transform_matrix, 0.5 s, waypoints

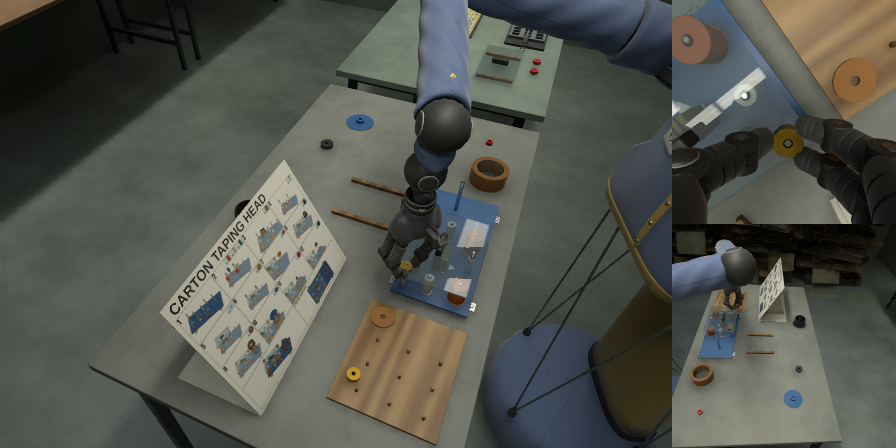R 651 100 99, 0 0 -100, 86 50 0, 16, tips 0 -20 177, 15 19 177, -15 20 177. Base. Camera 760 756 903, 5 -69 -73, -100 -8 0
matrix: -0.505 0.863 0.001 0.651 0.863 0.505 -0.003 0.100 -0.003 -0.001 -1.000 0.099; gripper: 0.016; thumb: 0.000 -0.020 0.177; index: 0.015 0.019 0.177; middle: -0.015 0.020 0.177
base: 0.000 0.000 0.000

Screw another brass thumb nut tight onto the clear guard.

matrix: -0.825 0.566 0.001 0.653 0.566 0.825 -0.003 0.099 -0.003 -0.002 -1.000 0.098; gripper: 0.028; thumb: 0.000 -0.027 0.176; index: 0.015 0.025 0.178; middle: -0.015 0.026 0.178
